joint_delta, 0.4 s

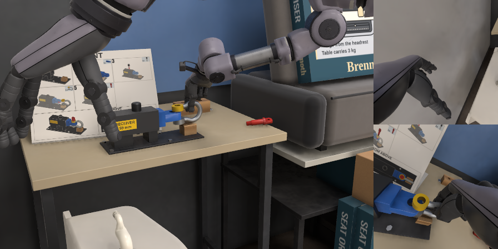R joints -14 3 88 -37 -60 91, 365 -379 90, 15 3 -99, 30 -95 2, 0, tips 15 46 121, 21 54 124, 5 49 122, -12 43 55, -28 40 51. L joints -13 48 114 34 -59 21, 443 450 278, 0 0 -100, -100 0 0, 96, tips 15 12 123, 26 -105 124, 5 -106 125, -16 -106 122, -40 -102 103. Torso joints 718. Base. Camera 256 891 421, 9 -95 -29, -100 -9 -2

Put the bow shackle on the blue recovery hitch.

R527485469483503503500t502516492i500490496m500493496r500500500l500499500 L500499500500500499500 B500500500
